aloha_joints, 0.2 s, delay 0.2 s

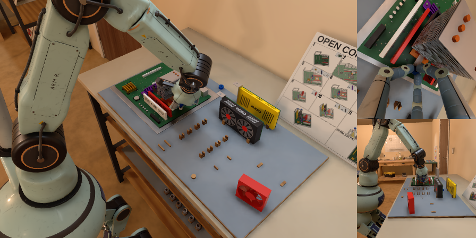R joints 16 15 118 47 48 -60, 414 5 57, 14 48 -86, 97 10 21, 10, tips 0 -15 145, 9 2 145, -11 10 145. Torso joints 208. Base. Camera -37 -581 726, 42 56 -71, 78 -63 -4
[0.284, 0.265, 2.051, 0.816, 0.845, -1.049, 0.07, 0.000, -0.015, 0.145, 0.009, 0.002, 0.145, -0.011, 0.010, 0.145, 0.208, 0.000, 0.000, 0.000]

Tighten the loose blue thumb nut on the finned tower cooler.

[0.287, 0.298, 1.965, 0.717, 0.955, -1.367, 0.11, 0.000, -0.017, 0.145, 0.012, 0.003, 0.145, -0.013, 0.011, 0.145, 0.208, 0.000, 0.000, 0.000]
